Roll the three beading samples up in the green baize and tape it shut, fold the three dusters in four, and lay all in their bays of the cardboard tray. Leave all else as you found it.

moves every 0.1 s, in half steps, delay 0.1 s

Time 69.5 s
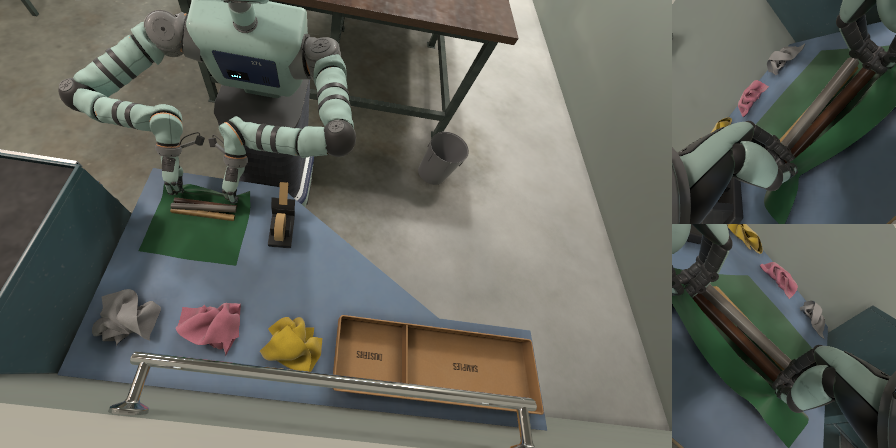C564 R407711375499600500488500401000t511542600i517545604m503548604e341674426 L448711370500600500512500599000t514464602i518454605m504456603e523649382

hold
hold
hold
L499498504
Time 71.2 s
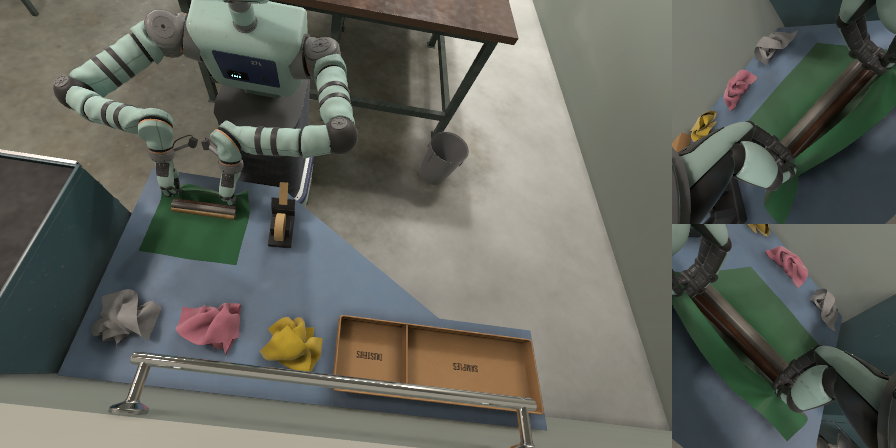C564 R407708373502598521488521403000t511542600i517545604m503548604e343668421 L447708368502598522512478597000t514464602i518454605m504456603e523647383

R499492479521500497500 L499492479523500497500
R497494477521498499500 L499494477523500499500
R497496477521500499500 L499498477521500499500
R499498477519500498500 L499500477519500498500
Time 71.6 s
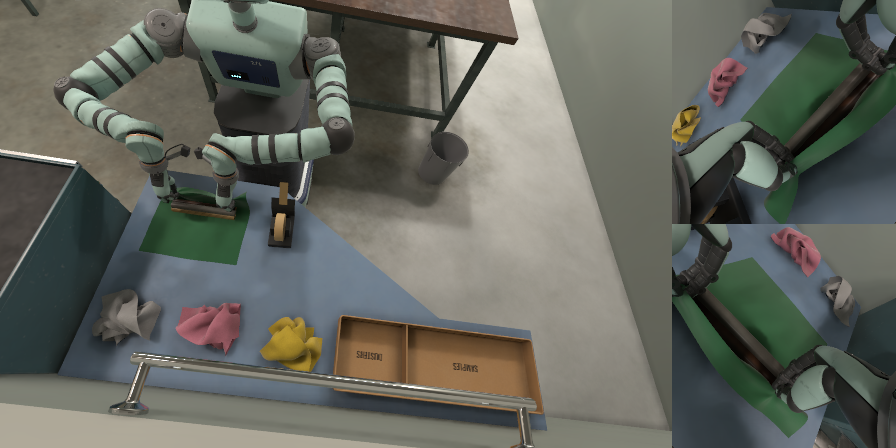C564 R406706368504592538489538408000t511542600i517545604m503548604e347665417 L447706363504592539511461591000t514464602i518454605m504457603e521648382

R499502477519500498500 L499500477517500498500
R499502477517500498500 L497502477517500498500
R497502477517500498500 L497504477517500498500
R497504477515500499500 L499504477515500499500
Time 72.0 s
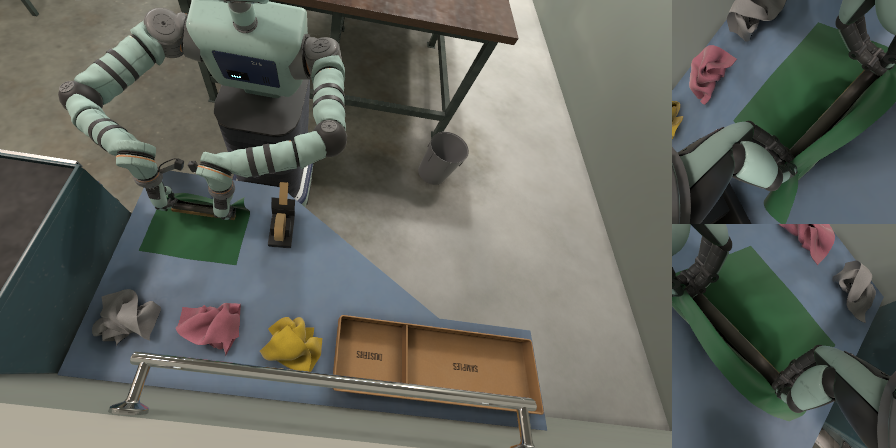C564 R406707363506585552490552415000t511542600i517545604m503548604e352664412 L446707358506585552510448585000t514464602i518454605m504457603e516650382

R499506479513500499500 L499506477513500499500
R498506481513500499500 L498506481513500499500
R499504485508500500500 L499504485509500498500
R500502492504500499500 L502502492504500499500
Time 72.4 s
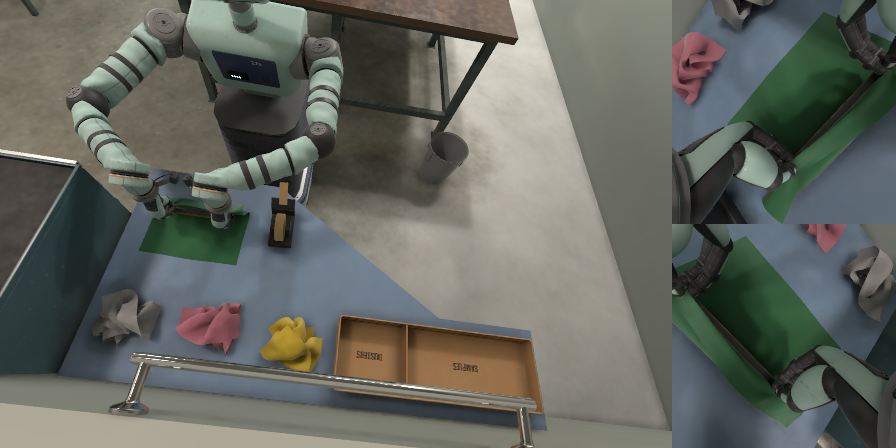C564 R405709358507578562491562422000t511542600i517545604m503548604e358664408 L445709353507578562510438578000t514464602i518454605m504457603e509653382

R501500496502500500500 L500500498
hold
R502496502 L502496502500500500500
hold
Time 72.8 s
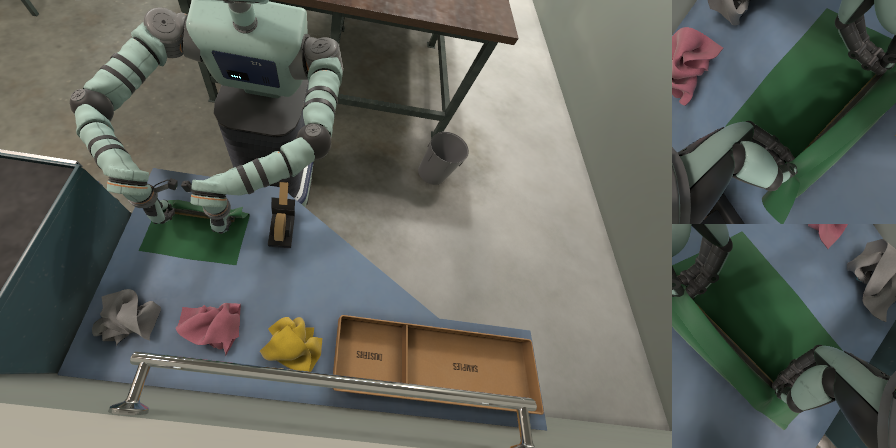C564 R405709356507577564491564424000t511542600i517545604m503548604e360665407 L445710351508577564509436576000t514464602i518454605m504457603e507653382

hold
R500496498 L502498498
R501496494498500500500 L501498494498500500500
R500496492496500499500 L502498490496500501500
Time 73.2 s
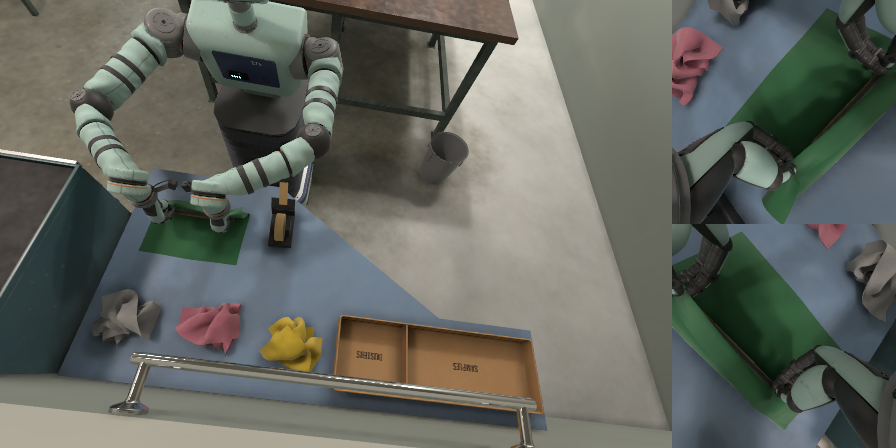C564 R405709356507577564490564424000t511542600i517545604m503548604e360664407 L445709351508577564509436576000t514464602i518454605m504457603e507653382

R500498490494500499500 L500496490496500501500
R501498488494500501500 L500498490494500501500
R498500489494502501500 L500500490494500501500
R500502492492502500500 L500502490494500501500
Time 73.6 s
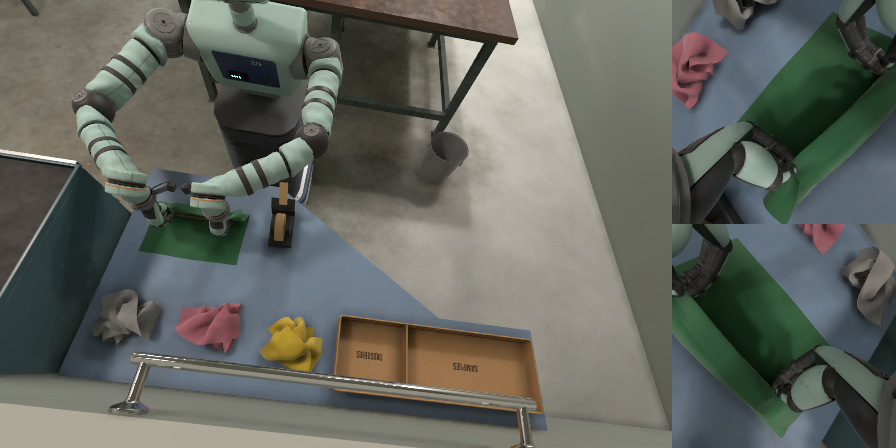C564 R404710353507579561491561422000t511542600i517545604m503548604e361665406 L445710348508579561510438578000t514464602i518454605m504457603e506654382

R500504492491500502500 L500504490491500502500
R500506492489500502500 L500506492489500502500
R500506492489500502500 L502506492487500501500
R500506492487500501500 L499506494487500501500
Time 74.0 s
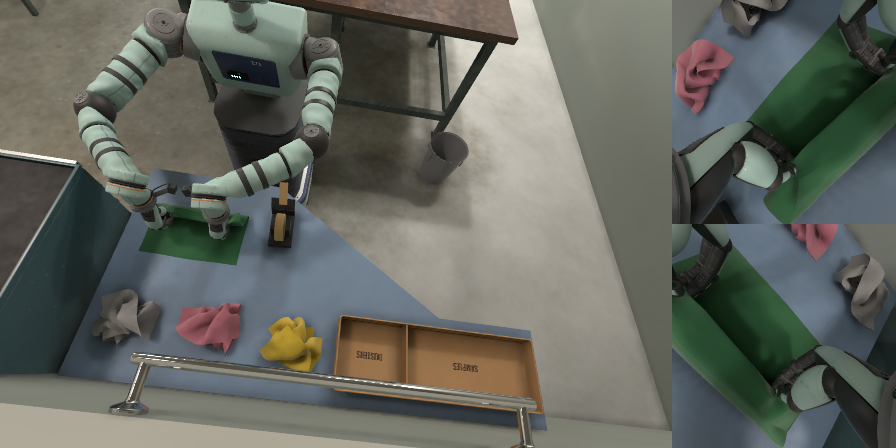C564 R404711350507583556490556418000t511542600i517545604m503548604e361667407 L445711345507582556510443582000t514463602i518454605m504457603e506654382

R499506494485500501500 L499506496487500501500
R499504496489500502500 L501506496489500502500
R500502498492500500500 L502504498491500502500
hold
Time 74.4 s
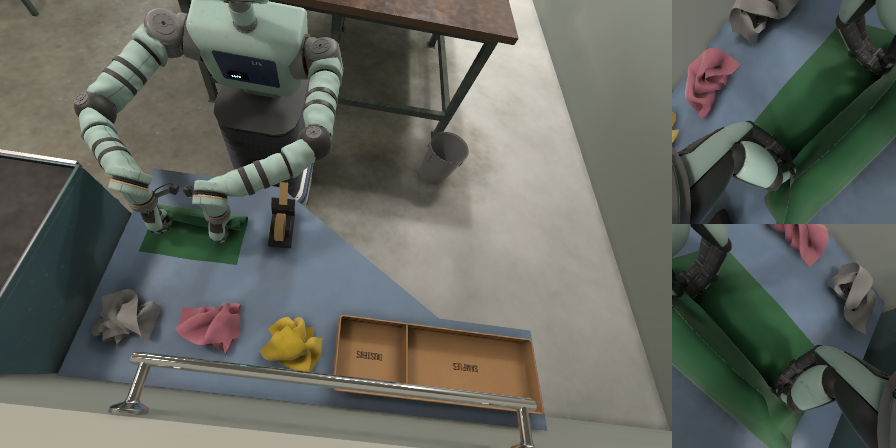C564 R404713348506587548489549413000t511543600i517545603m503548604e360669408 L444713343506587549511451586000t514463602i518454605m504457603e508655382

L502498502
hold
hold
hold
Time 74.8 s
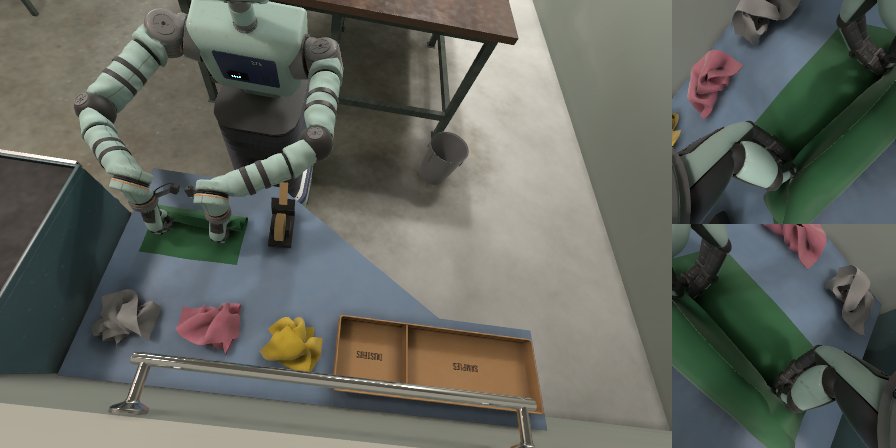C564 R404714348506588546489547412000t511543600i517545603m503548604e359669408 L444714343506588547511453587000t514464602i518454605m504457603e508655382

hold
Lt501487495i499512495m500502499
R502496500 Lt500491497i499509497m500501500
Rt503508496 L502496500t500492497
R500496498t503502499i500495498m500498499 L500496498t500497499i499505498m500499500
R498494498t502490503i500503501m500502501 L500494498t499504501i500499499m500495501
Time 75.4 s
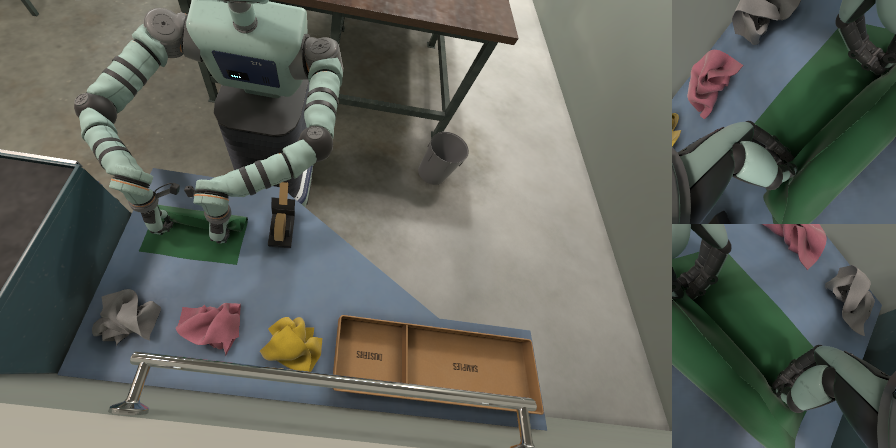C564 R404714347506588546489547412000t511543600i517545603m503548604e359669408 L444714342506588547511453587000t514464603i518454605m503456604e508655382

R499492496t501485504i500507501m500504501 L501494496t499510502i500494500m500492502
R501492494t502485504i500507502m500505502 L501492494i500496500
R501490494t501489502i500507501m500506501 L501490494t500510501i500493501m500493501
R499488494t500494501m500503501 L499490494t500504500i500497500m500497500
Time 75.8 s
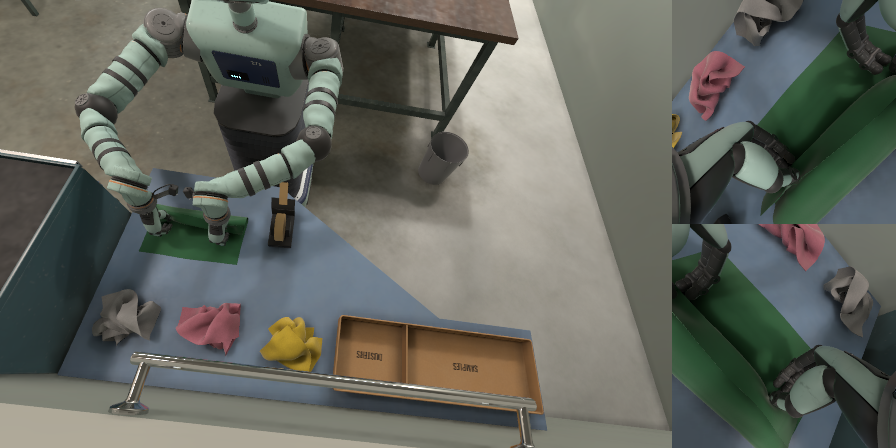C564 R404713346506588546489547412008t512530604i518551605m503551605e360669408 L444713341506588547511453587009t513471604i518450605m503450605e507655382

R501488496498500502500t500494500i500505500m500505500 L499488496498500500500t500506500i500494500m500495500
R500488498496500501500t500497500i500502500m500502500 L500486498494500501500t500502500i500498500m500498500
R500484500492500500500t500494500i500505500m500505499 L502484500491500502500t500506500i500494500m500494500
R502480502489500502500t500497500i500503500m500502500 L502482502489500502500t500503500i500498500m500497500
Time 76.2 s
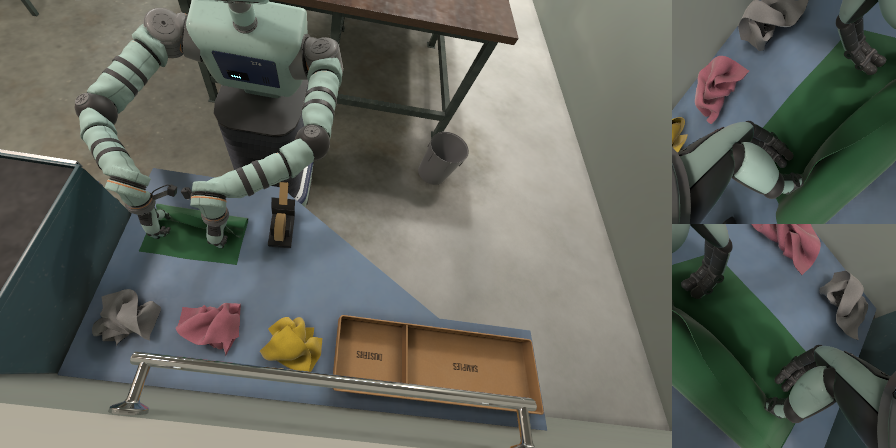C564 R403711344506589545489546412021t513523604i518556605m503556606e361668407 L444711339506589545511455588020t513477605i518444605m503444606e507654382

R502480502489500502500t500494500i500506500m500506500 L501480504487500501500t500506500i500494500m500494500
R502480502487500501500t500497500i500503500m500503500e495506505 L501480504487500501500t500502500i500498500m500498500
R501482504487500501500t500494500i500506500m500506500 L503482503489500502500t500506500i500494500m500494500
R501484506487500501500t500497500i500502500m500503500 L503484505487500501500t500503500i500498500m500498500
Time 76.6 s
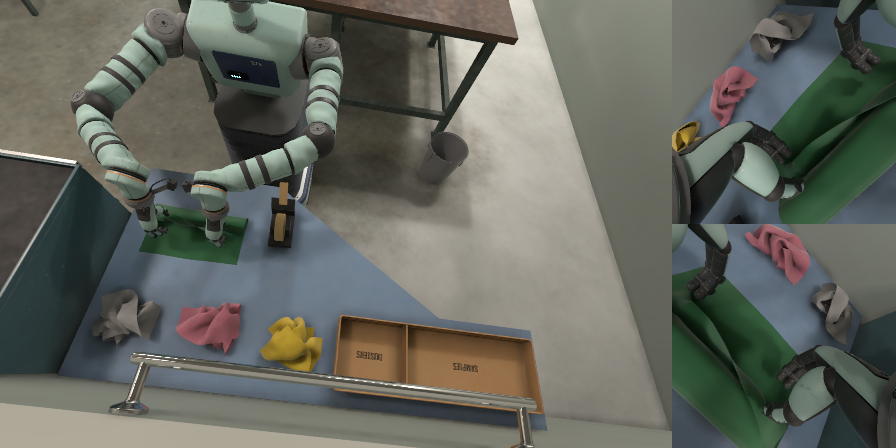C564 R404708344505593537489537408031t513518604i518561605m503561605e358667408 L444708339504593537511463592030t513482605i518439605m503439606e510652382

R502486511485500503500t500494500i500505500m500506500 L502486511485498501500t500507500i500494500m500494500
R503488515483500502500t500497500i500502500m500502500 L503486515485500503500t500502500i500498500m500498500
R502488519483500502500t500494500i500506500m500506500 L504488519483500502500t500506500i500494500m500494500
R503488521485500503500t500497500i500503500m500502500 L503490523484500500500t500502500i500498500m500498500
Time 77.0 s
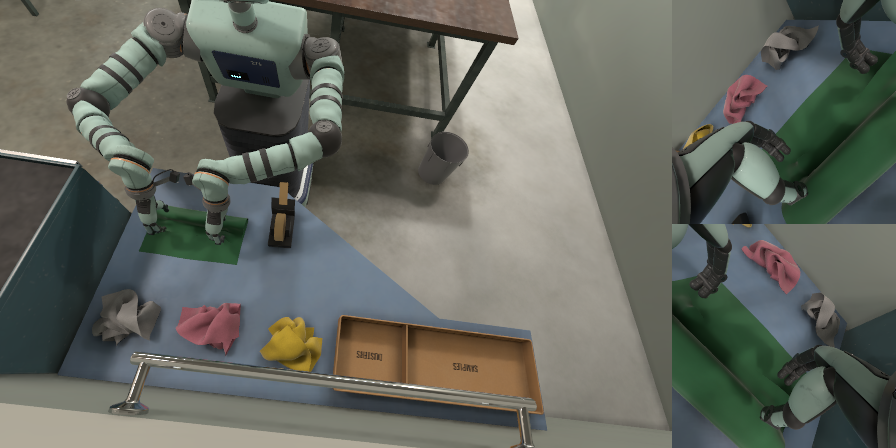C564 R403705345503597526488526404041t512512604i518566605m503567605e354668411 L444705340503596527512473596041t512487605i518434605m503434606e514649382

R503492523485500501500t500494500i500506500m500506500 L503492523485500501500t500507500i500493500m500494500
R503496523485500501500t500497500i500502500m500502500 L503494521485500503500t500502500i500498500m500498500
R502496519485500503500t500494500i500506500m500506500 L504496519485500503500t500507500i500493500m500493500
R504498517485500501500t500497500i500503500m500503500 L502498519485500501500t500503500i500498500m500497500
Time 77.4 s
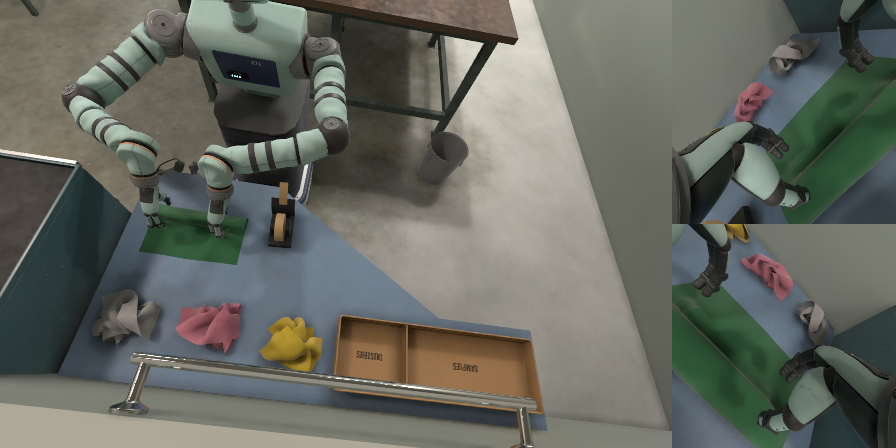C564 R404704350502599514488514402051t512507604i518571605m503571605e350669415 L445704344502599514512486598051t512492605i518429605m503429606e519648382

R502498517487500501500t500494500i500506500m500506500 L502500517485500501500t500507500i500494500m500493500
R502500517487500501500t500497500i500503500m500503500 L503500515487500501500t500503500i500497500m500497500
R503500513489500502500t500495500i500504500m500505500 L503500513491500502500t500505500i500495500m500495500
R502498509494500501500i500503500 L502498509494500501500
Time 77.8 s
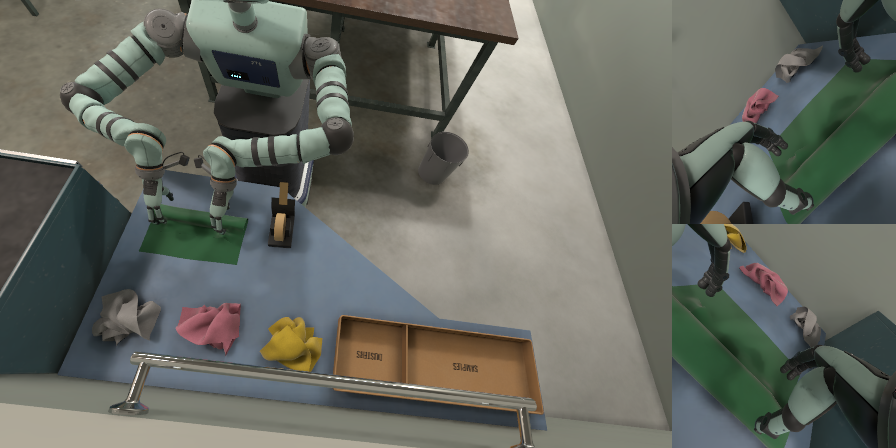C564 R404704353501600503488503401062t512502605i518577606m503577605e346670418 L445705348500600503512497599062t512498605i518423606m503423606e521647382

L501498504
hold
hold
hold
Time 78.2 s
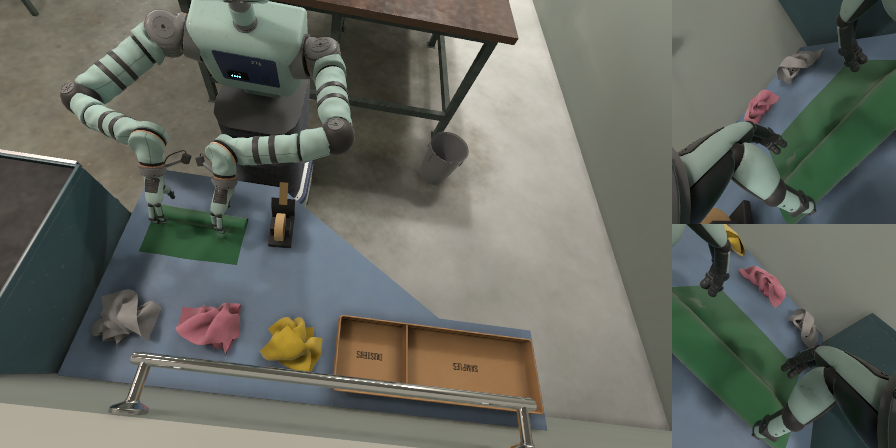C564 R404705353501600500488500401068t512499604i518580606m503580605e346671419 L445705348500600500512500599068t512501605i518421606m503420606e521648382

R503502503t501501500 L501502504500500502500
R505508503498500498500t501506501i500497501m501498500 L501508506501500504500t501495500i499503500m500501499
R507514506499500494500t500501500i500499500 L499514506501500506500t501499500i500501500
R507518506499500494500t500505500i500497500m500498500 L499518506501500506500t500496500i500502500
R505520505499500494500t500499500i500501500 L499520506501500506500t500490500i500507500m500504500e504514501
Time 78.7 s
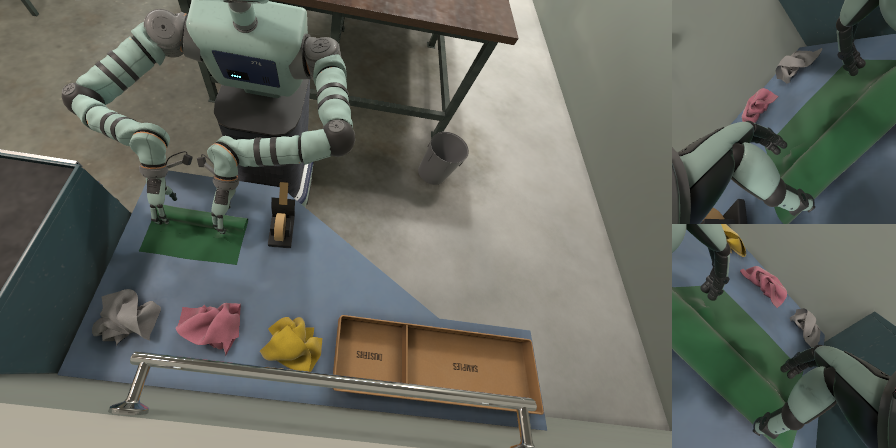C564 R405707354503600500488500401064t513502605i518578606m504579605e346673420 L445707349497600501512500599064t513498605i518422606m503421605e522649382

R503520505499500494500t500502500i499500500m500499500 L501520504501500506500t500499500i500501500m500501500
R503520505499500496500t500508500i500495500m500496500 L501520504t500503500m500501501
R503520505t500499500i500500499m500500499 L501520504t500505500
R502516502t500504500i500498500m500498500 L502514502m500501500
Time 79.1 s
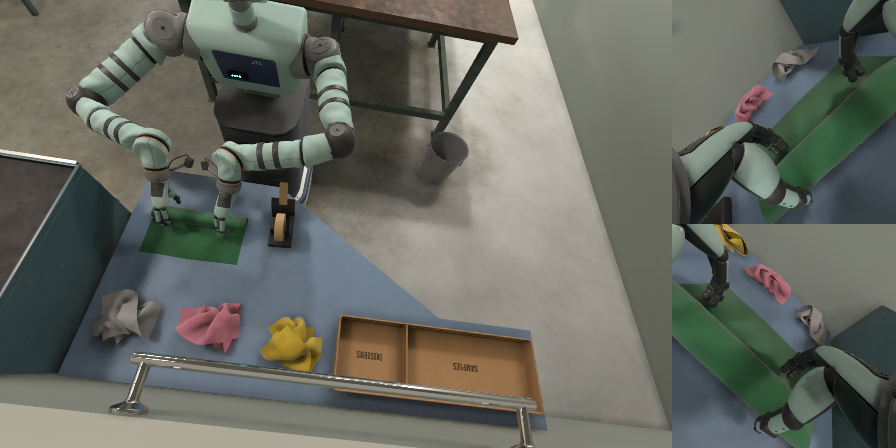C564 R406712354507600499488500401060t513504605i517577606m503577605e345676422 L444712350493600501512499599059t513496605i518424606m503423605e523653383

R500508502t500496500i500502500m500501500 L502508502
R500502502 L502504502
hold
hold
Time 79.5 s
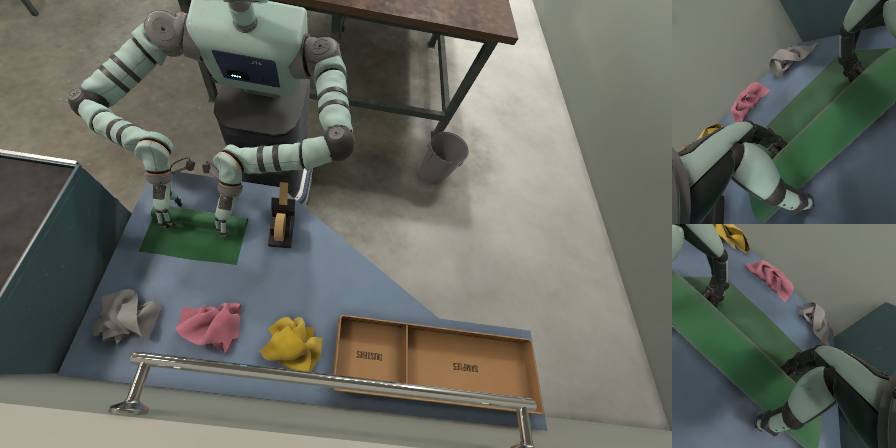C564 R406715354507600499488500401060t513504605i518576606m503576605e345678422 L444715350493600501512499599062t513498605i518423606m503424605e523654383

hold
Li500499500
Rt500502500i500499500m500498500 Lt500497500i500502500m500502500
Rt500500499 Lt500500499i500501500
Rt500500499i500500499m500499500 Lt500499500m500501500
Rt500506500i500496500m500497500 Lt500494500i500504500m500503500
Rt500501500i500501500m500499500 Lt500498500i500499500m500501500
Rt500506500i500497500m500497500 Lt500495500i500502500m500502500
Rt500501500i500498500 Lt500499500m500502500
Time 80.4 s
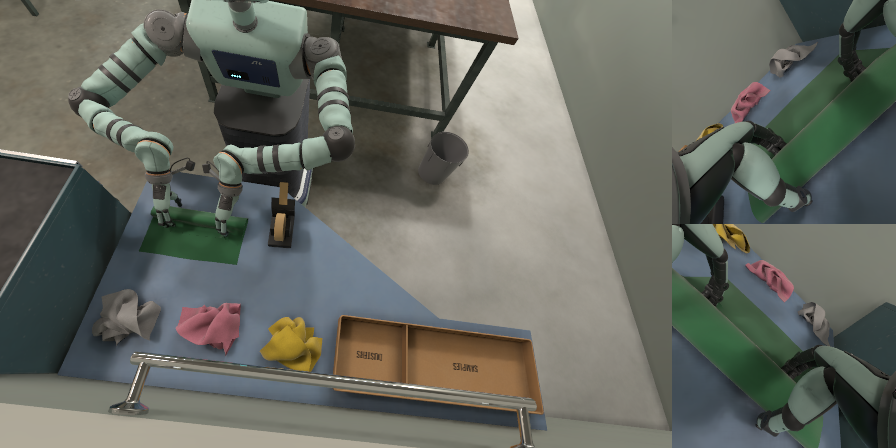C564 R406715354507600499488500401056t513506605i518575606m503574605e345678422 L444715350493600501512499599055t513494605i518425606m503426605e523655383

Rt500503500i500498500 Lt500498500i500501500m500501500
Rt500499500i500498500 Lt500492500i500504500m500503500
Rt499500500i500501500 Lt500498500m500503500
Rt500504500i500497500m500498500
Rt500502500i500498500 Lt500497500m500502500
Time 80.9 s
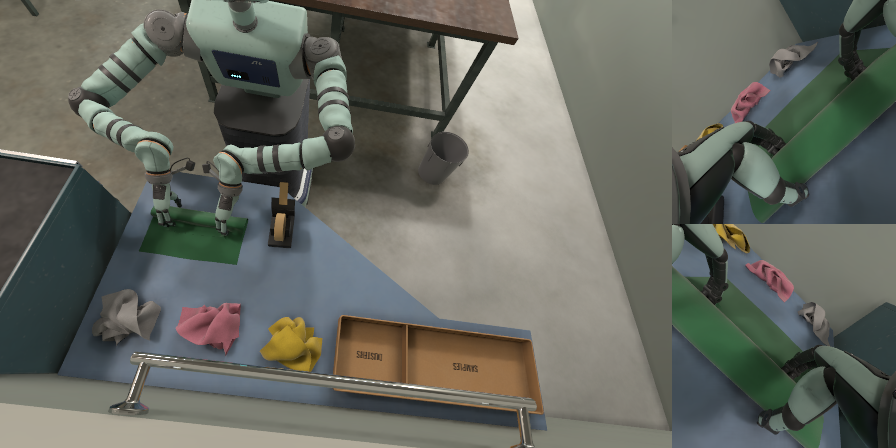C564 R406715354507600499488500401052t513508604i518573605m503572605e345678422 L444715350493600501512499599046t513489605i518430606m503430605e523654383

Rt500503500 Lt500491499i500504500m500503500
Rt500508500i500495500m500497500 Lt501488498i500506499m500504499
Rt501513498i500492499m500495499 Lt500492499m500504500
Rt501513498i500491499m500494499 Lm500504500
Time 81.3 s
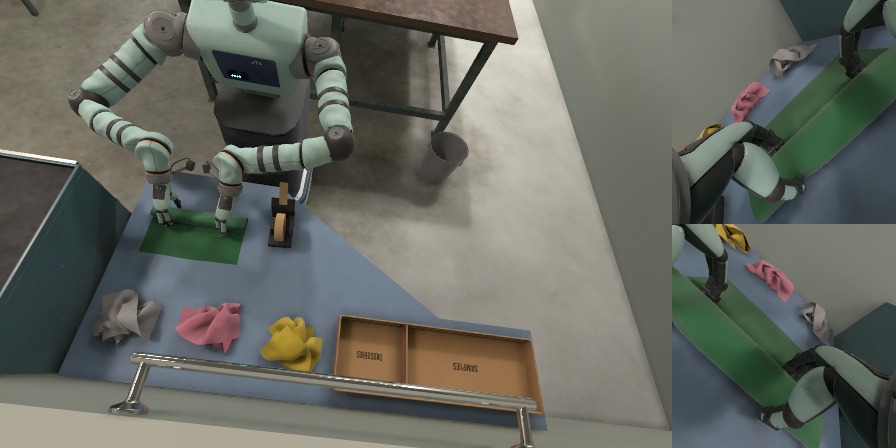C564 R406715354507600499488500401042t513514605i518568605m504569605e345678422 L444715350493600501512499599036t513482604i518433605m503433605e523654383

Rt501510498i500492499m500494499 Lt500498500
Rt500510498i500492499m500494499 Lt500494499i500505500m500505499
Rt500510498i500492499m500494499 Lt501489498i500508500m500506499
Rt500508499m500495500 Lt501488498i500508499m500506499
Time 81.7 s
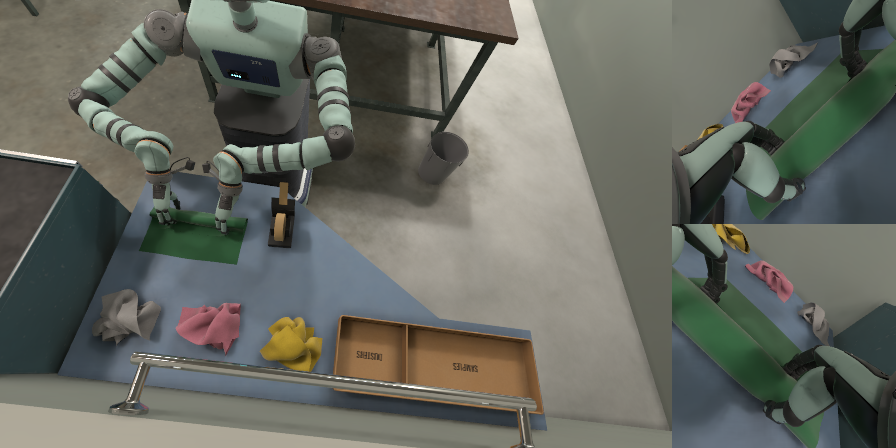C564 R406715354507600499488500401032t513520604i518564605m504565604e345678422 L444715350493600501512500599035t513482604i518435605m503434605e523654383

Rt501509499m500495500 Lt501488498i500508499m500506499
Rt501510498i500492499m500494499 Lt501488498m500506499
Rt501511498m500494499
Ri500491499 Lt501487497i499508499m500506499
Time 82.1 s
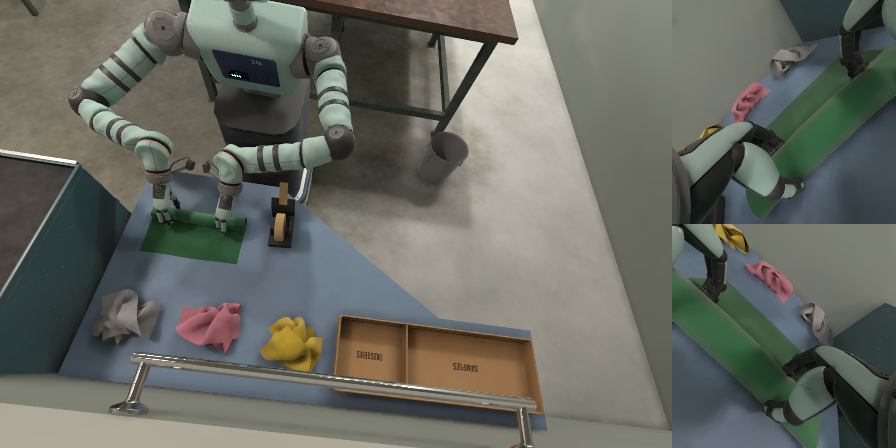C564 R406715354507600499488500401031t513520604i518563605m504564605e345678422 L444715350493600501512500599032t513481604i518436605m503436605e523654383

Rt501512497 Lm500507499
Rm500494499
Li500509499
Lt501487497
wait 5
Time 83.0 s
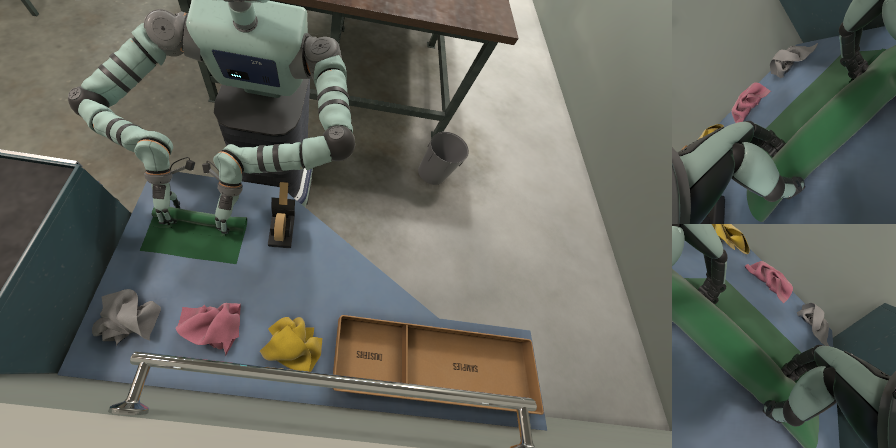C564 R406715354507600499488500401031t513519604i518563605m504564605e345678422 L444715350493600501512500599032t513481604i518437605m503436605e523654383

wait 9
R502502502t500511498i499492499 Lt501488497
R502504502t500505499i500496499m500497499 L502502502t500494499i500505499m500504499
Rt500498500i499500500m500499500 L502504502t500502500i500501500m500501500
R502506502t500495500i500502500m500501500 Lt500505500i500499500m500499500
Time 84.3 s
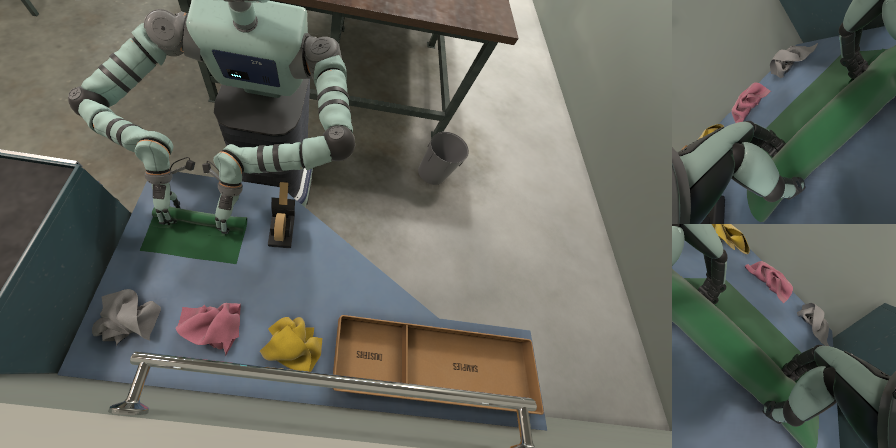C564 R406715354507600499488500401032t513519604i518563605m503564605e345678422 L444715350493600501512500599032t513482604i518437605m503436605e523654383

Rt500495500 Lt500504500i500499500
L500502502i500499500
Rt500498500m500501501 Lt500501500
Rt500505500i500495500m500496501 Lt500495500i500505500m500504500
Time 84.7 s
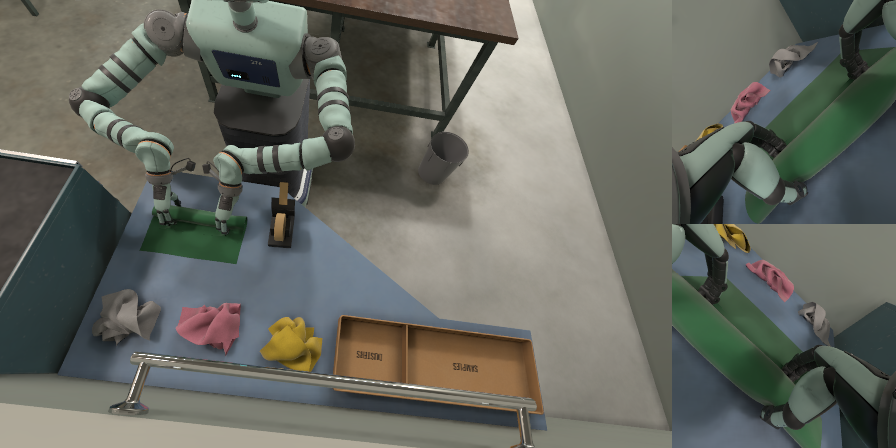C564 R406716354507600499488500401039t513513604i518565605m503564605e346678422 L444716350493600501512500599038t513487604i518435605m503436605e523655383

hold
Ri500495500m500495500 Lt500495500i500505500m500505500
Rt499500500i500499500m500495500 L502500502t500499500i500506500m500505500
Rm500494500 Lt500495499i500503499m500501500
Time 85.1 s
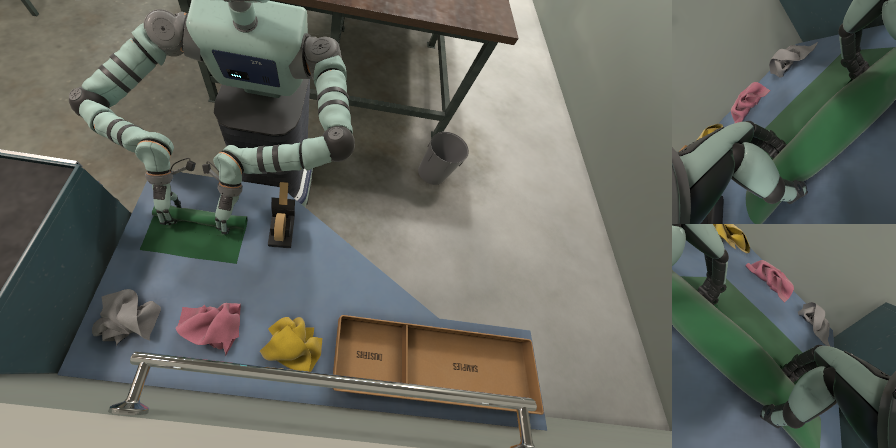C564 R406715354507600499488500401035t513514605i518562605m504562605e346678423 L444716350493600501512500599035t513486605i518438606m503438605e523655383

Rt500501500i500501500 Lt501488498i500507498m500503499
Rt500504500i500498500m500499500 Lt501481496i499511497m501504498
Rt501511499i500493499m500497499 Lt501481496m501505499
Rt501518497i500489498m500495498
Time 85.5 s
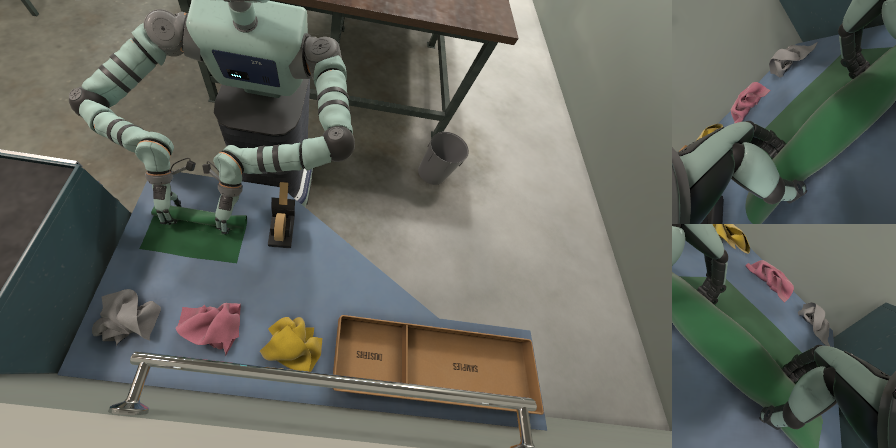C564 R406715354507600499488500401035t512513605i518561605m504561606e346678422 L444716350493600501512500599033t512484604i518439605m503439605e523655383

Rt501519496i500489497m500494498 Lm500505499
Rm500493498
Rt501518496i499489497
hold
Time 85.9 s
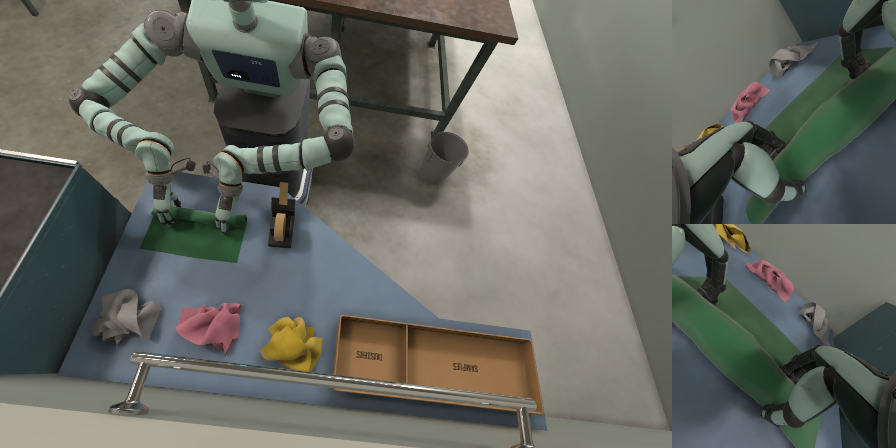C564 R406715354507600499488500401032t513515604i518560605m503560605e346678423 L444716350493600501512500599032t512484604i518439605m503439605e523655383

hold
hold
hold
hold
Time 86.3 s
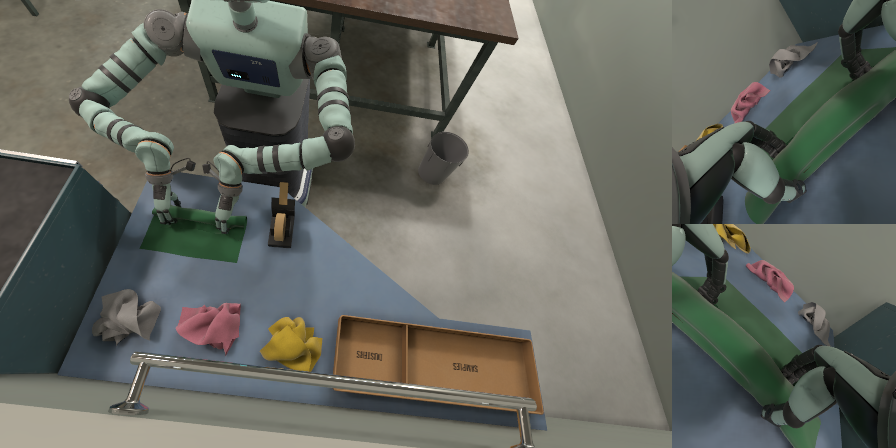C564 R406715354507600499488500401032t513515604i517560605m503560605e346678422 L444716350493600501512500599033t512484604i518439605m503439605e523655383

hold
R502496502 L502494502
R502490502 L502490502
R501484504 L502484502
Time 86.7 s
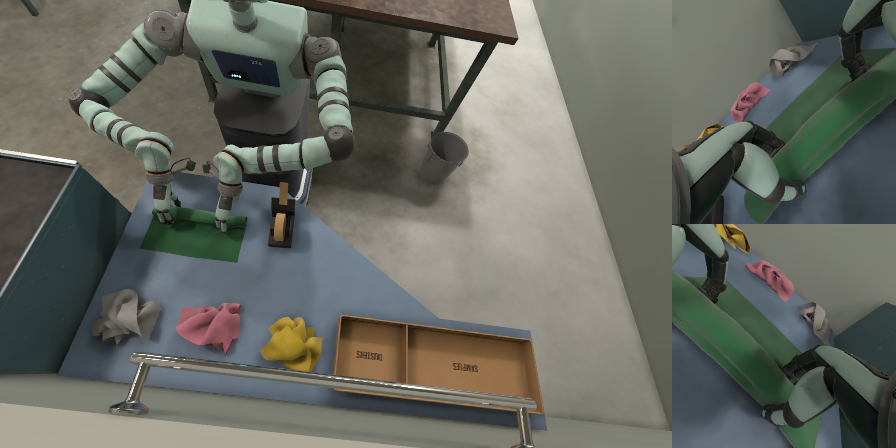C564 R406715354507600499488500401032t513515604i517560605m503560605e346678422 L444715350493600501512500599033t512484604i517439605m503438605e523655383

R501478506 L501478504
R501476506502500500500 L503478507502500500500
R501478506504500499500 L502478509504500501500
R502480509506500499500 L502480511506500499500
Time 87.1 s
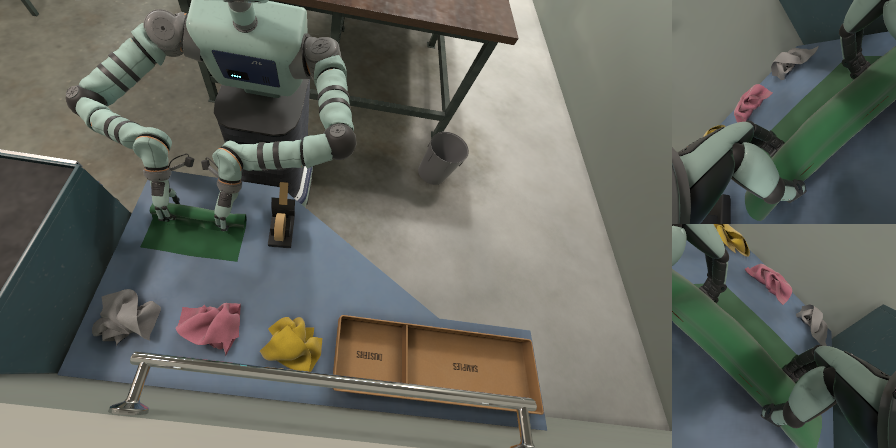C564 R406711355507600500488501401032t513515604i517560605m503560605e345676422 L444712351493600502512499599033t512484604i517439605m503438605e523652383

R502482511506500499500 L502482511508500500500
R501482513508500500500 L501482513508500500500
R503482513511500498500 L503482513511500498500
R503484513515500499500 L503484513515500497500
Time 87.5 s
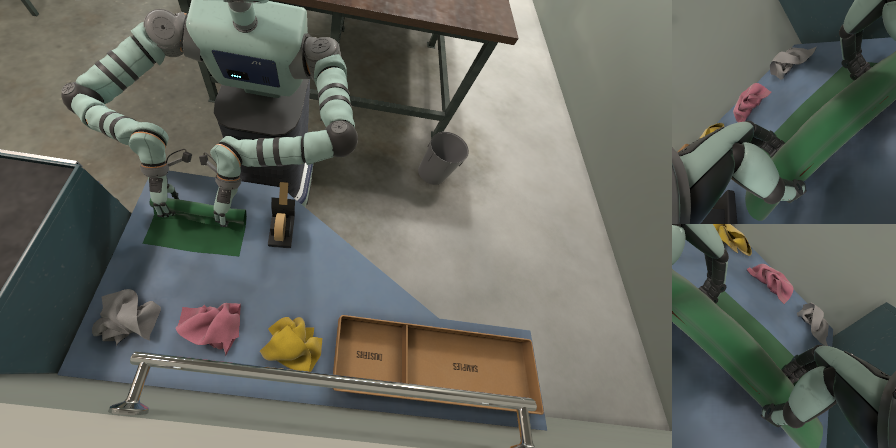C564 R407708358508599506488507401032t513515604i517560605m503560605e345673421 L444708353494599508512492599033t512484604i517439605m503438605e524650383

R501484513519500498500 L503486513519500498500
R502488511517500498500 L502488511517500498500
R502490509511500498500 L502490509511500498500
R501494506506500499500
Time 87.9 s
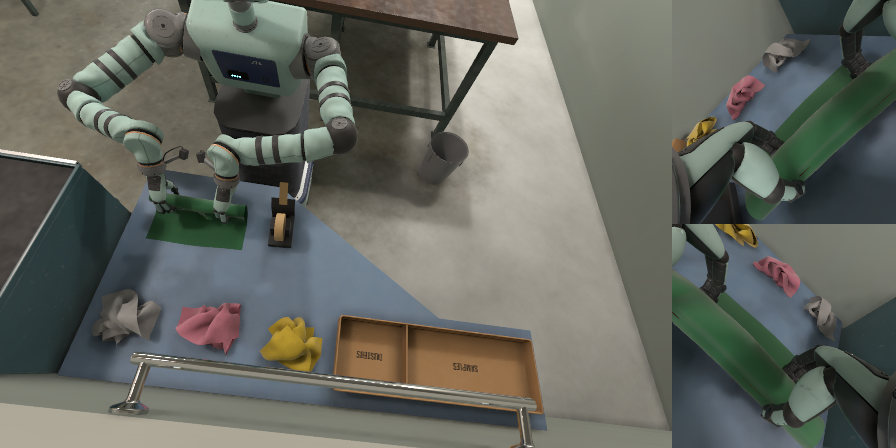C564 R407706360510598518488519403032t513515604i517560605m503560605e345669419 L445706356495598520512480597033t512484604i517439605m503438605e523647383

R502496502502500500500
hold
hold
hold
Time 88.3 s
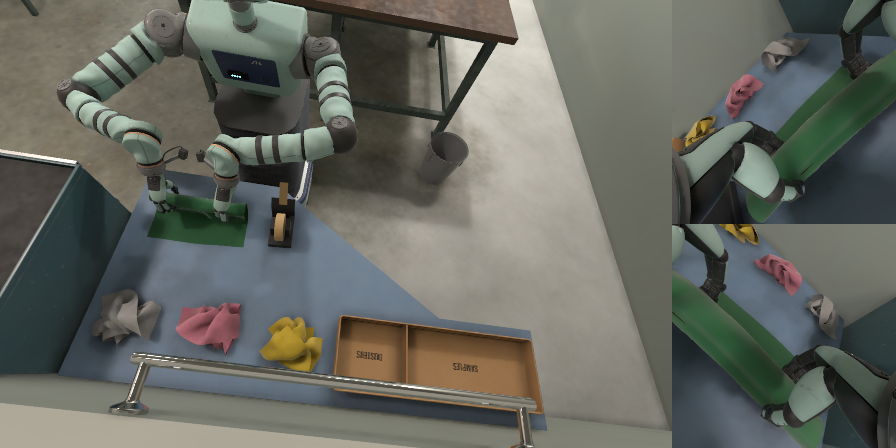C564 R407705360510598520488521403032t513515604i517560605m503560605e345668419 L445706356495598521512479597033t512484604i517439605m503438605e523647383

hold
hold
hold
hold
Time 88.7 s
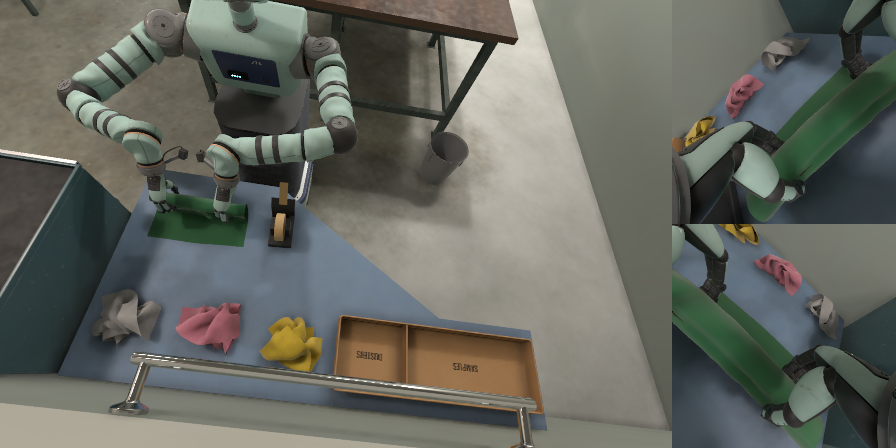C564 R407705360510598520488521403032t513515604i517560605m503560605e346668419 L445706356496598521512479597033t512484604i517439605m503438605e523647383

hold
hold
hold
hold
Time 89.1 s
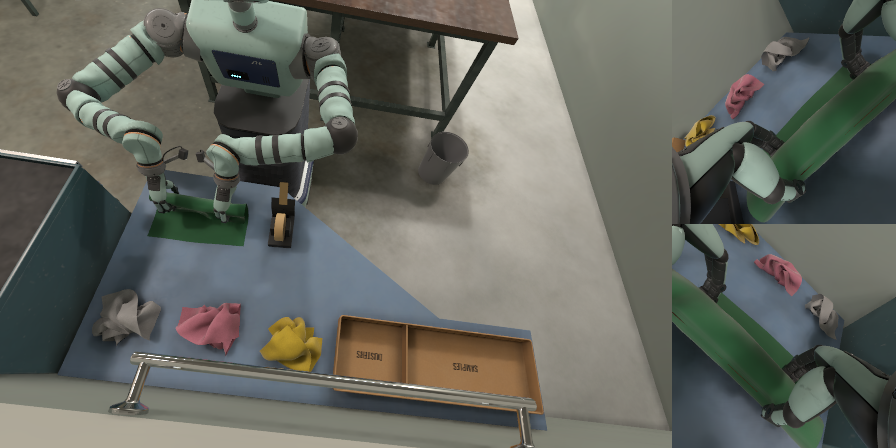C564 R407705360510598520488521403032t513515604i517560605m503560605e346668419 L445706356496598521512479597033t512484604i517439605m503438605e523647383

hold
hold
hold
hold
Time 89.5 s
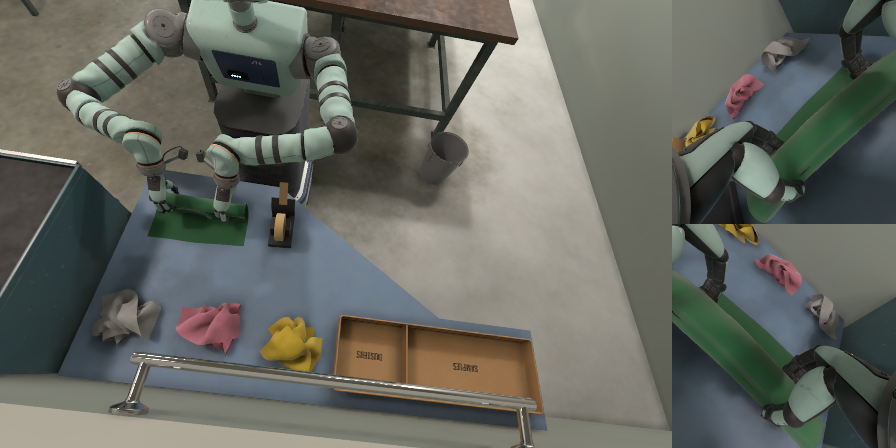C564 R407705360510598520488521403032t513515604i517560605m503560605e345669419 L445706356496598521512479597033t512484604i517439605m503438605e523647383

hold
hold
hold
R500496502506500499500 L502496502506500499500
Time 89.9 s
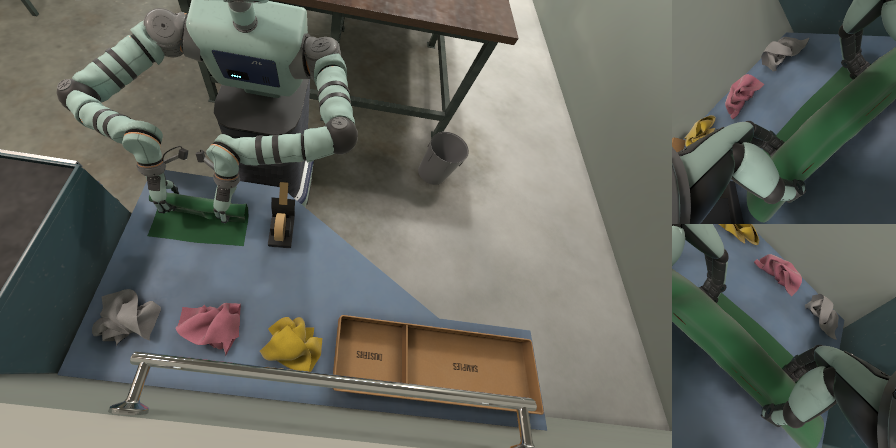C564 R407705360510598520488521403032t513515604i517560605m503560605e346669419 L445706356496598521512479597033t512484604i517439605m503438605e523647383

R499494504515500499500 L502496502515500499500
R501494504521500499500 L502494502521500497500
R502494502525500497500 L502494502526500495500
R502492502527500498500 L501494504527500498500
